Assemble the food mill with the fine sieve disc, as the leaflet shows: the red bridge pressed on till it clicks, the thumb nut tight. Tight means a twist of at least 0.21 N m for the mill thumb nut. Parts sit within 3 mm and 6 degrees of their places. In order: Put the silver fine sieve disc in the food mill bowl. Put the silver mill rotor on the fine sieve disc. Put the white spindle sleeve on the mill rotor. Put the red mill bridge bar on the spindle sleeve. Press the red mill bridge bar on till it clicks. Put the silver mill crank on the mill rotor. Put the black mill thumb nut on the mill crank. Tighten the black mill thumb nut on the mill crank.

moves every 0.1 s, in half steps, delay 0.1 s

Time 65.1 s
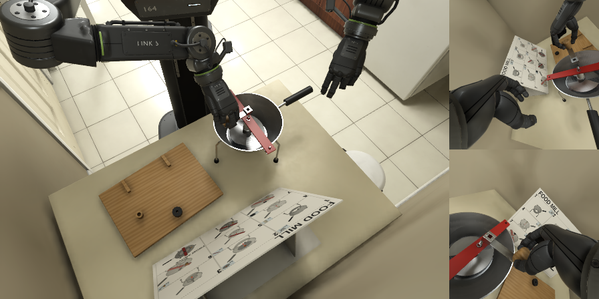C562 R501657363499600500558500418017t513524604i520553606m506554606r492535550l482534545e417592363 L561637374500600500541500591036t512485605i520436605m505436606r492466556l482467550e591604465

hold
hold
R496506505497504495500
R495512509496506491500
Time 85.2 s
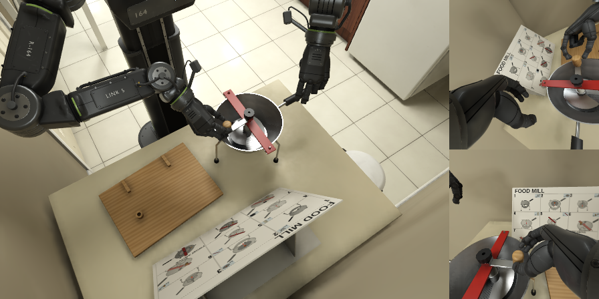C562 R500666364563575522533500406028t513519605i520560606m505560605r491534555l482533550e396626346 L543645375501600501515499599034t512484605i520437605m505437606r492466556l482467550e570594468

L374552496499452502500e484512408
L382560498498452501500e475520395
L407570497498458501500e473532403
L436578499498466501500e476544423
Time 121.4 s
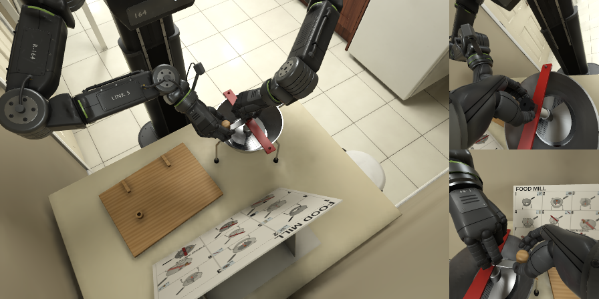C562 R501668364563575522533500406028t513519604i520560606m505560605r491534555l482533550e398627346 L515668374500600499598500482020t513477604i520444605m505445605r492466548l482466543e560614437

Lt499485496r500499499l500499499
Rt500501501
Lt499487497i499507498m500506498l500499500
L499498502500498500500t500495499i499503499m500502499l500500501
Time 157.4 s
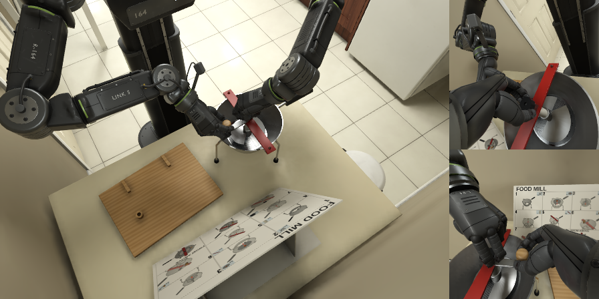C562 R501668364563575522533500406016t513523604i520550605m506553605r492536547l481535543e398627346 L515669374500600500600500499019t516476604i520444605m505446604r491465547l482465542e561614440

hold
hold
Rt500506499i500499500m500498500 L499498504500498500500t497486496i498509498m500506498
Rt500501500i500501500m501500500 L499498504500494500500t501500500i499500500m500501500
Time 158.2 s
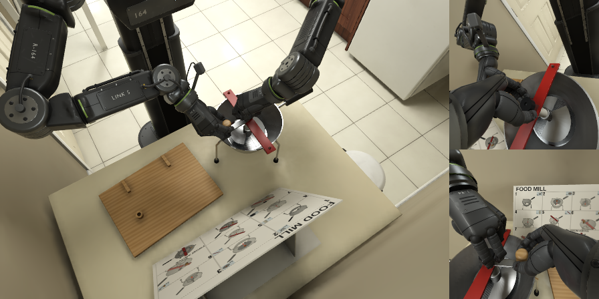C562 R501668364563575522533500406020t513520605i520551605m505554605r492536547l481535543e398627346 L515668374500600500600500503023t517479605i521442606m505444605r491464547l482465542e561614441

Rt500497500i500503500m500504500 L499498502498386499500t500503499i500497499m500497499
Rt500499500i500506500r500499502l500499502 L499498504498374501500
Rr500499503 L499496504498368501500t499502500i500499500m500499500r500502502l500501503
Rt500501500m500501500r500498506l501498504 L495496503497368503500t498501501r500502503l500501502
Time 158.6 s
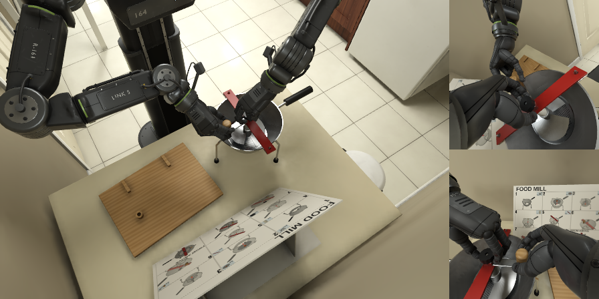C562 R501668364563575522533500406027t513518605i520556605m505558605r492535548l481535544e397627346 L516669374502600501581498558029t516482604i521439605m505441604r491464547l482465542e566610449

Rr500500504l500499502 L493496502497368503500t497500501i499501500m500499501r500501505l501502505
Ri500501500r500500502l501498503 L494494500495368503500r500500503l500501502
Rr500500502l501499502 L496494499494368500500r500500502l501502503
Rl501499502 L499494498494372498500r500500502l501501502
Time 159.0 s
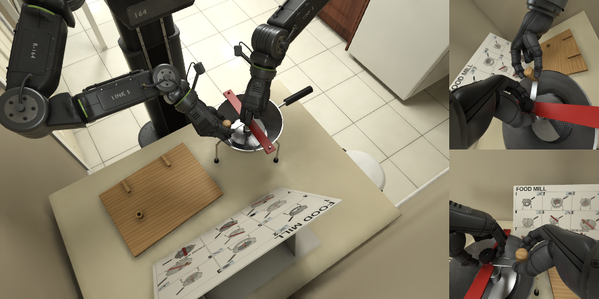C562 R501668364563575522533500406027t513519605i520559605m505559605r492535552l482533547e397627346 L516669375500600503523497597029t513482605i520440605m505440605r492466552l482467547e567608454

L499494498494406498500t499500500l501501502e483526458
Rr500500502l500500501 L499496498494444498500m501500500r500500502
L498496499r500500502l500500501
hold
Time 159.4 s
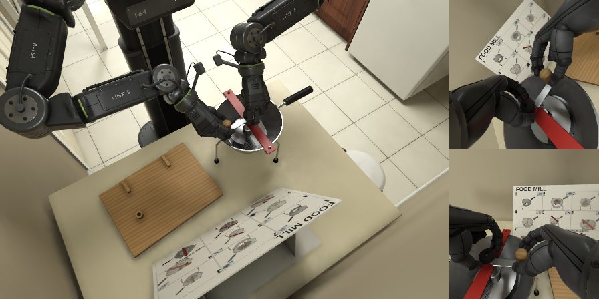C562 R501668364563575522533500406027t513519605i520559605m505559605r492534555l482532549e398627346 L515668374500600500474500597030t512482605i520440605m505440605r492466554l482468549e565613448

Rl500501501 L499498502500498500500
Ll500499501
hold
hold
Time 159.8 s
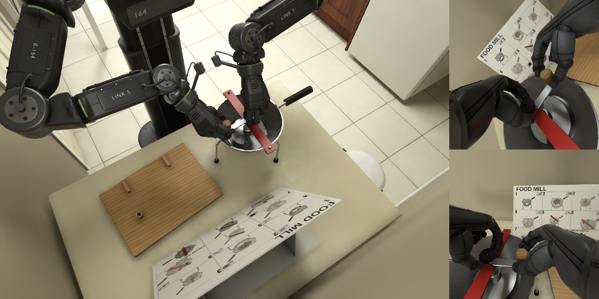C562 R501668364563575522533500406027t513519605i520559605m505559605r492534555l482533550e398627346 L515668374500600500473500596030t512482605i520440605m506440605r492466555l482467550e565613448

Rt500506500i500496500m500495500 L499500502500504500500t500494500i500504500m500505500
L499500504500506500500
Rt500506500i500496500m500495500 L499500504500508500500t500499500i500504500m500505500
Rt500503499i500499500m500499499 L498498501500510500500i500505500m500504500
Rt501513496i499495499m500494497r500500499l500500499 L498498501500516500500t500492498i500503499m499503499
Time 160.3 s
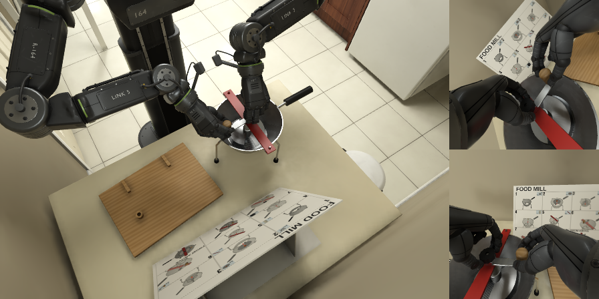C562 R501668364563575522533500406020t513523605i520555605m505555606r492534555l482533550e398627346 L515668374500600500475500597024t513480605i520443605m506444605r492466555l482467550e565613448

Rt502523491i499491497m500489495r500500497l500500498 L498498501500526500500t502479494i499507498m499507497r500500498l500500498
Rt503526489i498489496m500486494 L499498504500548500500t503469488i498511496m499511495
Rt502525489l501500498 L499498502500570500500t503469487i498513495m500512494r500500498l501500498
Rt502526489i498489496m499484493r500500498l501501498 L499498502500586500500t502471488i498514495m500513494r500500498l501500498e511466526
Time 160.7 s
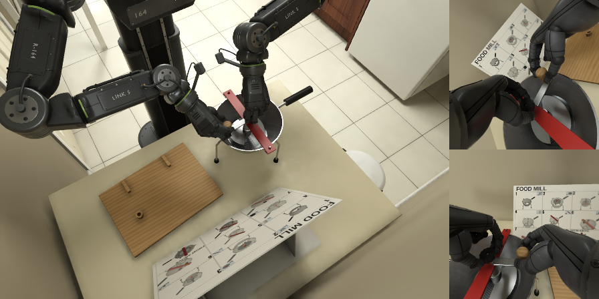C562 R501668364563575522533500406015t513526604i520553604m506555605r492534553l482533548e398627346 L515668374500600500488500599020t514477604i520444605m505445605r492466554l482467549e566612450

Rt501519493i499493498m499488495r500500498 L498498501500588500500t500472489i498516495r500500498
Rr500500498l500500498 L496498501498566501500t497473489r500500498l500500498
Rt502521492m499488495r500500498l500500498 Lt495473489r500500498l500500498
Rr500500498 L496498501
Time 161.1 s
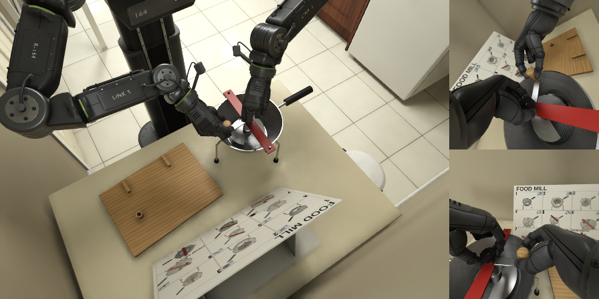C562 R501668364563575522533500406015t513525604i519552604m506554605r492534551l483534546e398628346 L516669374500600501532499595018t519476604i519443605m504447604r492466551l482467547e567608454

Rt502520493i500495498m499489496r500500498l500500498 Lt492473488r500500498l500500498
Rt502519493m499490496l500501498
Rt502518494i500496499r499501498 Lt491473488m501511495r500499498l500499498
Rt501509497i500498499m500495498r500501500l500501500 Lt495486496i500509498m501506498r500500499l500499500
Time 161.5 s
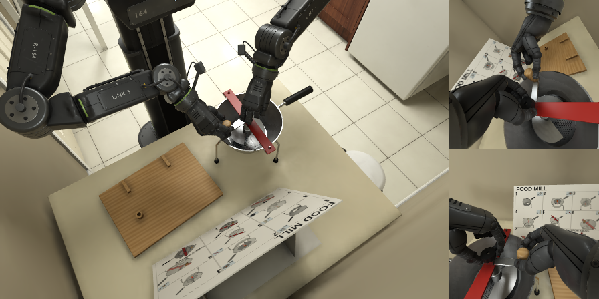C562 R501668365563575522533500406015t513525604i520551604m505554605r492534549l482534544e397628346 L516669374500600500538500593018t519476604i519443605m504447604r492466549l482467544e568607454

Rt500501500i499500500m501500500r500500501l500499501 L495496503t501500500i500501500m500501500r500500501l500500501
R496496499t500499500i499501500m501501500l500499501 Lt501501500i500499500m499499500
Rt500499500i500502500m500502500 L495496503t500501500i499498500m500498500
R494494500t500499500i500503500m500502500 L495486503t499501500i500498500m500497500
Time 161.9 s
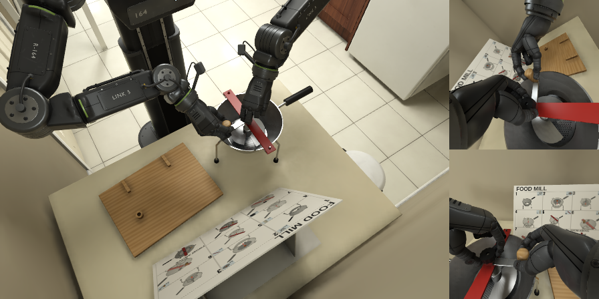C562 R501668364563575522533500406018t512523605i519552604m506555605r492534549l482534544e397627346 L516668374500600500538500592021t520478605i520442606m504447605r492466549l482466545e568607454

R494494500t500499500i500503500m500503500 L498468501t499502500i500497500m500497500
R490488497t500495500i500506501m500504500r500500502l500500501 L505448505t496507500i500494500m500492500r500500502l500500501
R483480495t500496500i500506501 L519428514t495506500i500496500m501493500l501501502
R475466493i501504501r500501504l500499504e473472494 L539422525t495504500l501501502
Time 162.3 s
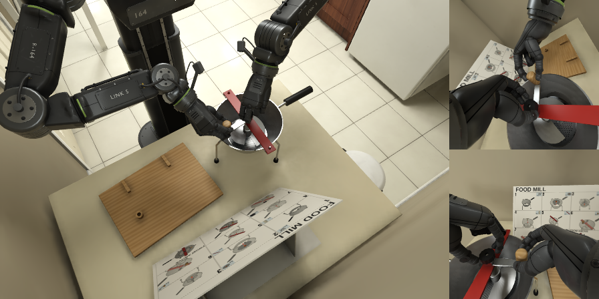C562 R500667364563575522533500406024t512521605i519556604m506558605r492534549l482534544e397627346 L516665374500600500538500592028t519481605i519438606m504442605r492466550l482467545e568605455

R467452493m500501500r500500503e464462494 L558426539t496501500r500500502l501501502
R463438492r499500503l500500503e460454495 L568440546
R463430490e459452497 L568456546i501500500r500500502l500500502
R467428491r500500502l501500501e463452498 L554472536r500500502
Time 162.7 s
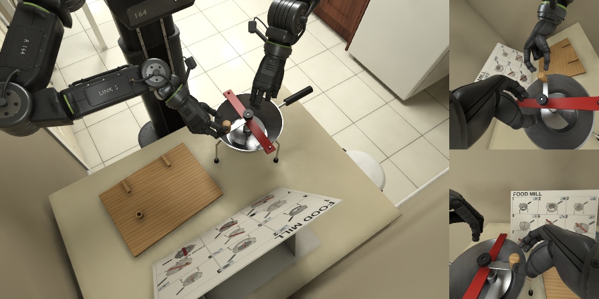C562 R496661362563575522533500405030t512518605i520560605m505560605r492534553l482533548e392622345 L523653379500600500538500592036t513485605i519436606m505436605r492466553l483468548e570600464

R473434492l501500501e469460500 L533484522
R479448494e477466500 Lr500500502l500500501
R487468496l500500501
hold
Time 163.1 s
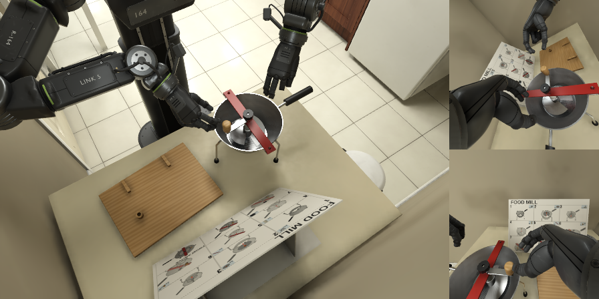C562 R492650361563575522533500406030t512518605i520560605m505560605r492534555l482533549e386615345 L530650383500600500538500592036t513485605i520436606m505436605r492466555l482468549e571599472

hold
hold
hold
hold
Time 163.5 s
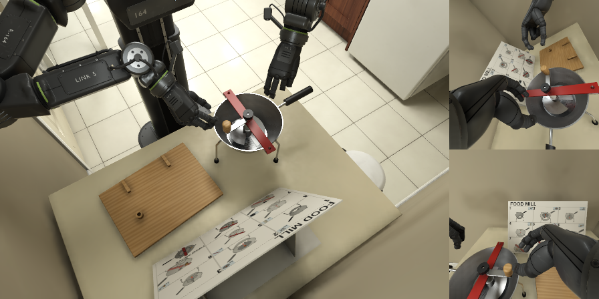C562 R491648361563575522533500406030t512518605i520560605m505560605r492534555l482533550e385614345 L531650383500600500538500592036t513485605i520436606m505436605r492466556l482468550e571599472

hold
hold
hold
hold
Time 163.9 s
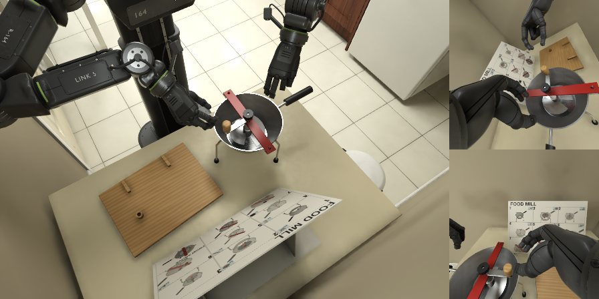C562 R491648361563575522533500406030t512518605i520560605m505560605r492534555l482533550e385614345 L530650383500600500538500592036t513485605i520436606m505436605r492466556l482468550e571599472

hold
hold
hold
hold
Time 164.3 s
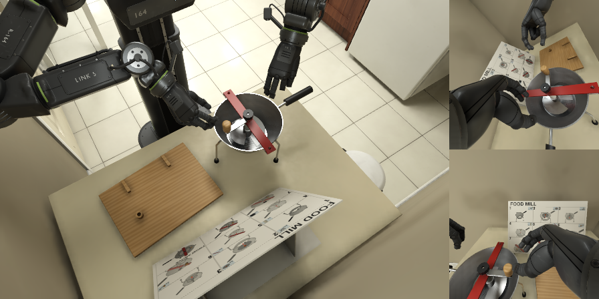C562 R491648361563575522533500406030t512518605i520560605m505560605r492534555l482533550e385614345 L530650383500600500538500592036t513485605i520436606m505436605r492466556l482468550e571599472

done
